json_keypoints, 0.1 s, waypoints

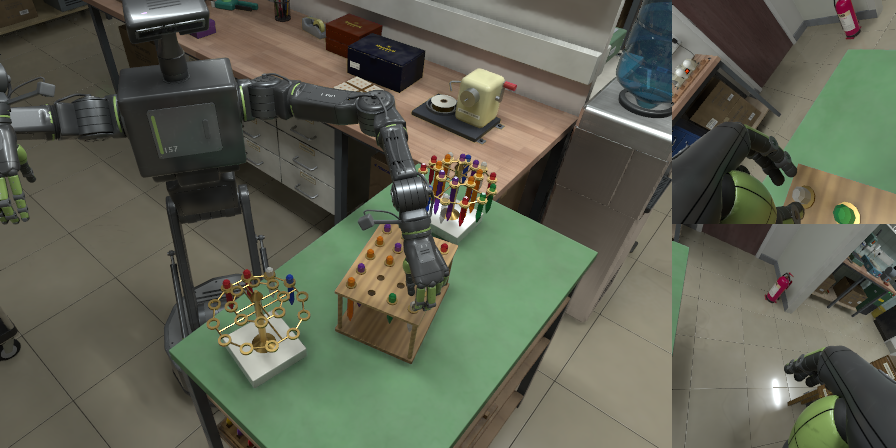R 397 -298 414, -1 0 -100, 100 0 -1, 96, tips 15 -12 123, 21 106 124, 4 106 125, -13 107 122, -28 104 102. L 652 423 193, 0 0 -100, -100 -9 0, 23, tips 14 -28 125, 24 -66 126, 6 -66 125, -10 -40 66, -22 -39 60. Base. Camera 1297 84 1067, -71 18 -68, 25 97 0
{"right": {"points": [398.2, -298.4, 534.0, 339.3, -297.7, 414.5, 455.3, -297.9, 413.6], "thumb": [14.9, -12.0, 123.1], "index": [21.1, 105.7, 124.2], "middle": [3.9, 106.3, 125.3], "ring": [-12.5, 106.7, 121.6], "little": [-28.2, 104.4, 102.2]}, "left": {"points": [651.9, 423.9, 312.6, 630.6, 421.4, 192.5, 673.7, 425.5, 192.6], "thumb": [14.5, -27.8, 124.7], "index": [24.0, -66.2, 125.6], "middle": [6.0, -65.9, 125.1], "ring": [-10.1, -40.2, 65.9], "little": [-21.6, -38.6, 59.6]}, "base": [0.0, 0.0, 0.000]}

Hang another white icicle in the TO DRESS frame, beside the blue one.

{"right": {"points": [397.4, -298.5, 533.8, 339.2, -298.4, 413.9, 455.2, -298.6, 413.7]}, "left": {"points": [651.4, 422.0, 300.6, 631.0, 419.6, 180.5, 672.3, 423.5, 180.6], "thumb": [15.0, -30.9, 124.7], "index": [23.9, -63.1, 125.6], "middle": [6.0, -63.5, 125.1], "ring": [-10.2, -41.2, 64.8], "little": [-21.3, -38.7, 59.7]}, "base": [-1.0, 0.1, 0.001]}
